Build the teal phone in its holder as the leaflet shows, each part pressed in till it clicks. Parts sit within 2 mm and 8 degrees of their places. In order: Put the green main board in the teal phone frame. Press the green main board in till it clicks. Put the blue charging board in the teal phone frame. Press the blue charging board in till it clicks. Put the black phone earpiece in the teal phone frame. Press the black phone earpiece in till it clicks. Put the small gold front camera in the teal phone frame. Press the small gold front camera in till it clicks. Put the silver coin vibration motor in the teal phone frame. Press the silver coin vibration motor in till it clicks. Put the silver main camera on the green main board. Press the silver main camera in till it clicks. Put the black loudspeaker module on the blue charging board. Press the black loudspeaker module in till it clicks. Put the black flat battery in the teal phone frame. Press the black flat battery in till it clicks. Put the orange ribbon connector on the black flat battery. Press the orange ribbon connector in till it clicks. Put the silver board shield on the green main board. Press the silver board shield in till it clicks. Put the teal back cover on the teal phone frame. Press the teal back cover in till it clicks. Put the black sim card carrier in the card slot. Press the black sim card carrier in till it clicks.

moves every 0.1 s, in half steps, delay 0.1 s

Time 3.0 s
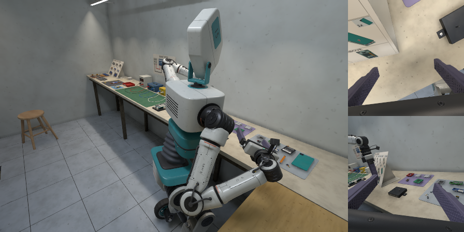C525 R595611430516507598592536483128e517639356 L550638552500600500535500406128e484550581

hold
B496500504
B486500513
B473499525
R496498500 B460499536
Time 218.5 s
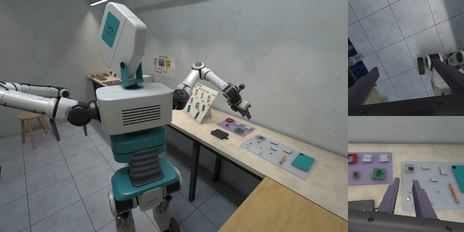C525 R618613482564569534546500411031e542550525 L354638459500600500591500541128e329549392

L500500500 B486501460
R499498503 B490500471
R499500503 L500500500 B494500482
R499500503
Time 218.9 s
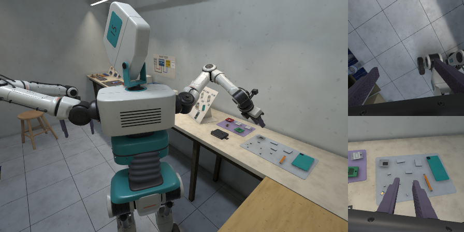C525 R624613462567569527537501407031e553550512 L359638464500600500595500532128e328549400

R499500503 L499502498
hold
R500500500
hold
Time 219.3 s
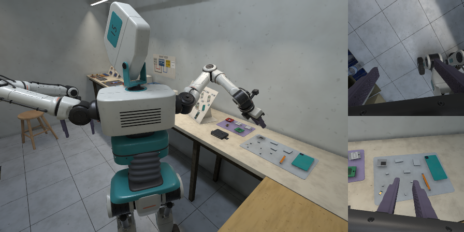C525 R624613462567569527537500407031e552550513 L359638464500600500595500532128e328549399

hold
R502502499
R512508492500494500500
R526518480502490499500
R544530467501484497500
R557538458502476495500
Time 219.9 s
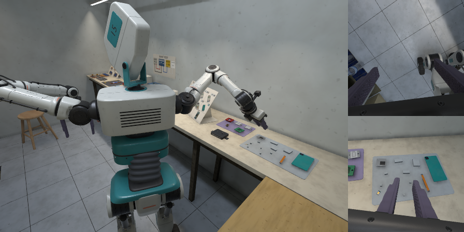C525 R628616459566569531542501409031e563552506 L359638464500600500595500532128e328549399

R561546456503474496500
R558552455503476496500
R555554459502478495500
R552556460502480495500
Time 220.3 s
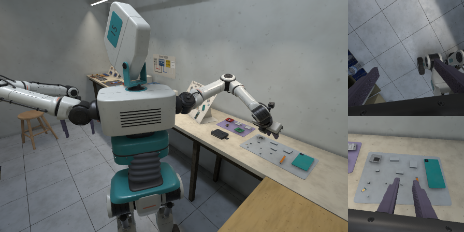C525 R641627449560567544559501419031e581565487 L359638464500600500595500532128e328549399

R548562462503480496500
R544570467501482497500
R531578478501490497500
R516580487501496497500
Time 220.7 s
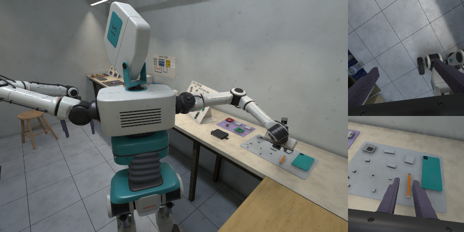C525 R651642442553565554571501429031e588580472 L359638464500600500595500532128e328549399

R508564494
R504544498
R501520502
R500506500
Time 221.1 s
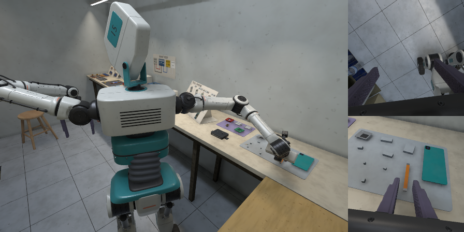C525 R652654441553564555571501430031e588585468 L359638464500600500595500532128e328549399

hold
hold
R506510504500500500490
R510520506
R507522505
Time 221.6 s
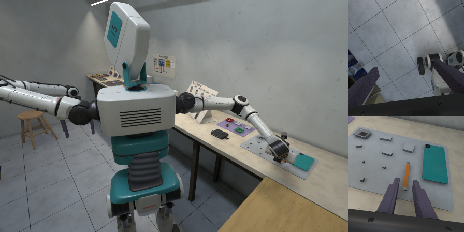C525 R653656441554564555571500430031e588585468 L359638464500600500595500532128e328549399

R503516501
R500512500
R500508500
hold
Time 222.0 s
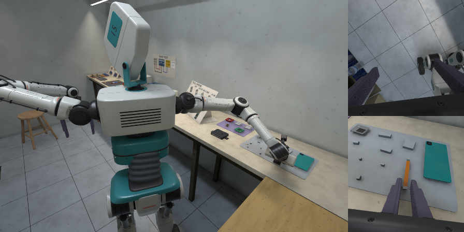C525 R654659442554564555571500430021e588586467 L359638464500600500595500532128e328549399

hold
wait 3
R499500503
hold
hold
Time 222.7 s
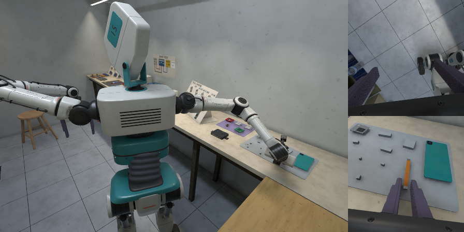C525 R654660442554564555571500430021e588586467 L359638464500600500595500532128e328549399

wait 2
R502500499499500498497
hold
R500502500
hold
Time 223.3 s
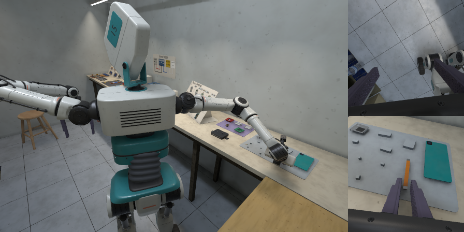C525 R654660442554564554571499430021e588586467 L359638464500600500595500532128e328549399

hold
R500500500500500500497
hold
R500500500500500500497
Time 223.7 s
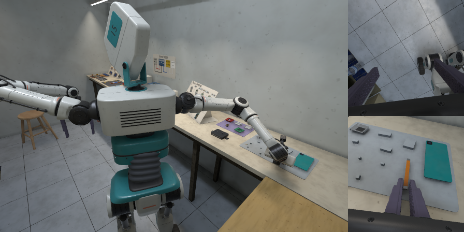C525 R654660442554564554571499430015e588586467 L359638464500600500595500532128e328549399

hold
R500500500500500500497
hold
hold
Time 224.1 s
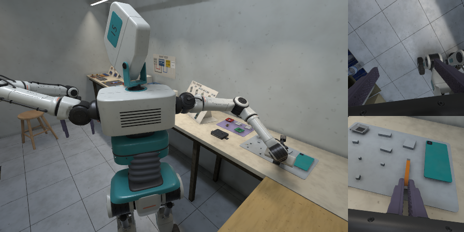C525 R654660442554564554571499430010e588586467 L359638464500600500595500532128e328549399

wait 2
R500480500
R500456500
R500430500
R500412500
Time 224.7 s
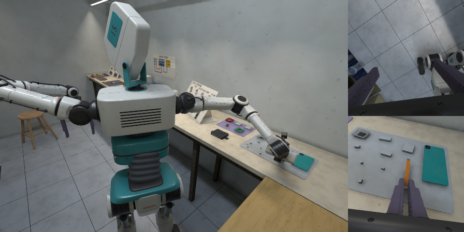C525 R654651442554564554571499430010e588583470 L359638464500600500595500532128e328549399

R501404502
R498404505
R488408522501504502500
R480416537500508500500
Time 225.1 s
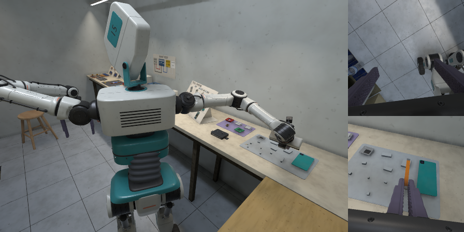C525 R653630444555565553570500428010e586576476 L359638464500600500595500532128e328549399

R475422548500510500500
R472426555500512500500
R470428556500512500500
R468430556501512502500
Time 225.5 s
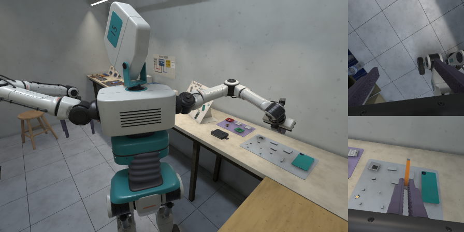C525 R647612455560564548563499422010e577563492 L359638464500600500595500532128e328549399

R469432558501512502500
R470432560502512499500
R468434561502514499500
R466436562501514502500
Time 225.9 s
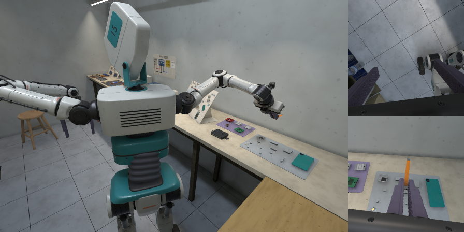C525 R640597469565564541554500416010e562555508 L359638464500600500595500532128e328549399

R465438565501514502500
R464442565500514500500
R463442568500514500500
R465444565500514500500
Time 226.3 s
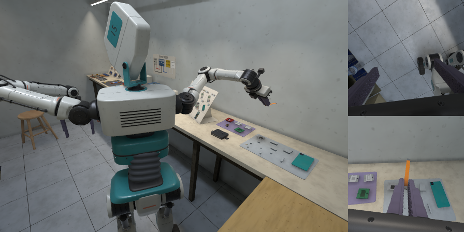C525 R632583483569564534544500410010e542555520 L359638464500600500595500532128e328549399

R473458549501510502500
R482474531501506502500
R494488514500504500500
hold
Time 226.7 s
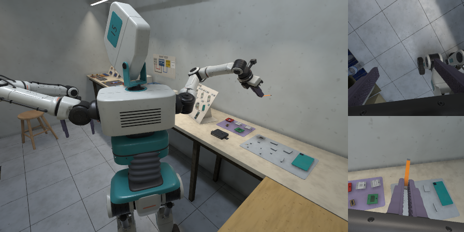C525 R627577491571564529538500407010e532557525 L359638464500600500595500532128e328549399

hold
R500500500
B500500501
B502500506
B506500517
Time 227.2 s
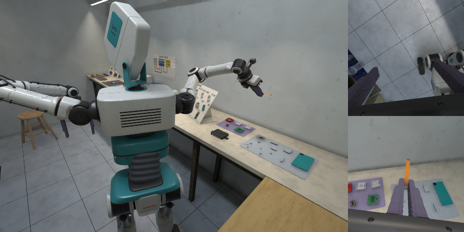C525 R627577492571564530539500408010e531557525 L359638463500600500595500532128e328549398

B511500529
R497500504 B515501541
R497500504 L499500498 B518501551
R499498503 B521501559
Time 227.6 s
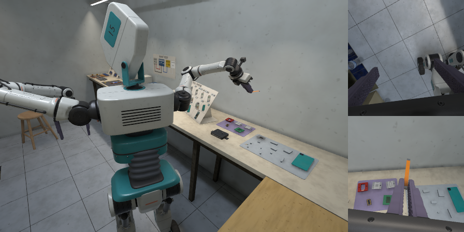C525 R615577518566564538550500413010e516557539 L352638457500600500590500544128e329550388

B524501565
R499500503500498500500 B525502570
B526502574
B526502575
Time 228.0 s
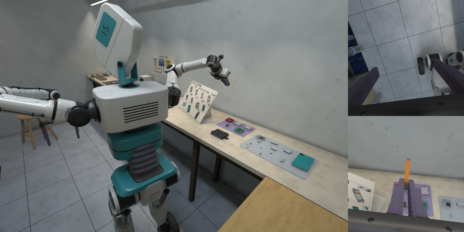C525 R585577560556564552568500426010e484557559 L342638443500600500579500562128e335550371

B526502574
B525501570
B523501565
B521501559
